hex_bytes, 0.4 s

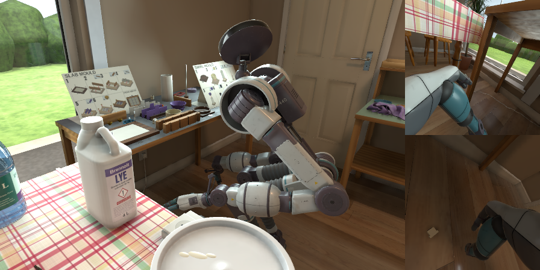R 147 1190 1769, 26 95 -20, -9 23 97, 22, tips 21 28 153, 23 88 155, 8 54 93. L -105 844 1092, -39 68 62, 88 9 47, 119, tips 21 14 152, 30 -130 154, 6 -130 154. Base. Camera 1304, 0 40 92, 100 -1 0

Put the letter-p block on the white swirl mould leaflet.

ADE6AC9B36AC60BAA6CFE800800800800800800800800800800800800800800800000800800800800800800800800800800800800
